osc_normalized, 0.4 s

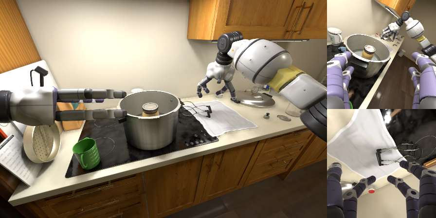R 1016 -200 1098, 33 1 -94, 17 98 7, 194, tips 30 -145 222, 29 75 234, -29 33 235, -29 -34 234. L 562 284 1213, 68 -67 -29, -56 -73 39, 202, tips 29 117 235, 29 -117 234, -29 -117 234, -29 117 234. Camera 161 13 1444, 86 12 -49, 14 -99 0

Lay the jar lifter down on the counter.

done
